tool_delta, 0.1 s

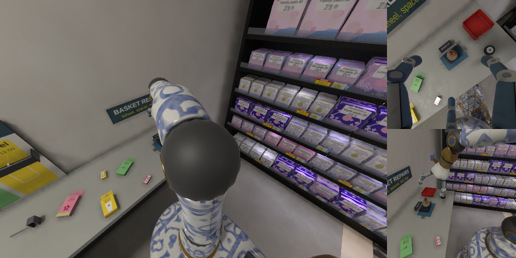R -156 400 511, -19 87 45, 88 35 -31, 126, tips 0 -71 147, 61 35 147, -61 35 147. Base. Camera 651, 0 66 75, 100 0 0

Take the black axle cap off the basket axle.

R511490527488489499485t500506500i491495500m509495500 B500500500
